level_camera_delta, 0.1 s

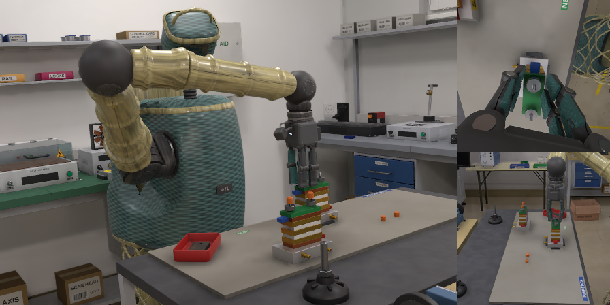R 173 278 1339, 1 100 1, -36 -1 93, 37. Camera 410, -1 15 99, 100 6 0

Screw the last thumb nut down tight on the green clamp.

R500501499500447500500
